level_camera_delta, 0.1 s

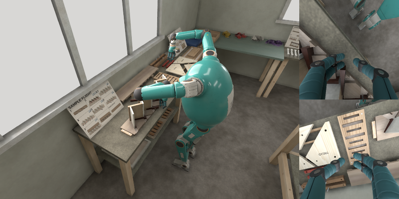R 225 824 1605, 0 100 0, -67 0 -75, 20, tips 0 -19 145, 12 18 147, -12 18 146. L 109 1022 1095, -8 100 -1, 29 1 -96, 20, tips 0 18 145, 12 -19 147, -12 -18 147. Base. Camera 1064, 0 65 76, 100 1 0

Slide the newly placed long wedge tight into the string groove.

R500500500500500500501t500500500i500500500m500500500 L494507498499500499501t500500500i500500501m500500500
